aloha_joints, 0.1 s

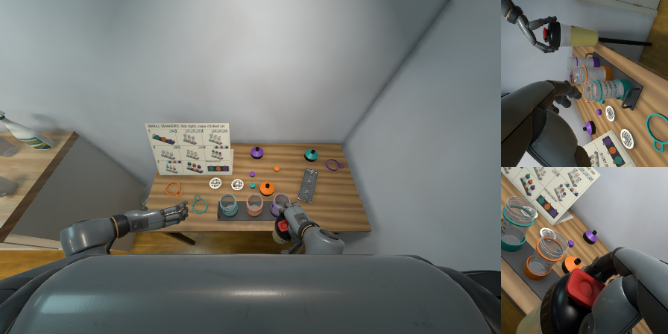R joints -30 54 -53 138 -30 -55 62, 264 -137 1029, 0 -1 -100, 98 22 0, 95, tips 16 -18 120, 28 93 126, 6 94 126, -17 93 121. L joints -62 87 -7 130 20 14 -45, 306 308 1059, 70 0 -72, 5 100 5, 96, tips 17 26 116, 31 -120 114, 6 -121 115, -19 -121 112. Torso joints 916. Base. Head 0 58. Camera 119 -1 1656, 53 0 -85, 0 -100 0
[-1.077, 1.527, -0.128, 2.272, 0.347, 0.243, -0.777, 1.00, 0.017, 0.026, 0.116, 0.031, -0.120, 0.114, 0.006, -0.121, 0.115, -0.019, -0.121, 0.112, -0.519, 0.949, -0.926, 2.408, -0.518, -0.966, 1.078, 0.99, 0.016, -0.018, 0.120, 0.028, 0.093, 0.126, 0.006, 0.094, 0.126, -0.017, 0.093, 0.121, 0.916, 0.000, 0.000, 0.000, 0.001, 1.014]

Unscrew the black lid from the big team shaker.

[-1.004, 1.571, -0.264, 2.181, 0.284, 0.414, -0.863, 1.00, 0.017, 0.028, 0.114, 0.031, -0.120, 0.114, 0.006, -0.121, 0.115, -0.019, -0.121, 0.111, -0.471, 0.816, -1.044, 2.358, -0.599, -1.048, 1.047, 0.84, 0.017, 0.007, 0.126, 0.027, 0.071, 0.126, 0.005, 0.082, 0.125, -0.017, 0.093, 0.121, 0.916, 0.000, 0.000, 0.000, 0.000, 1.013]
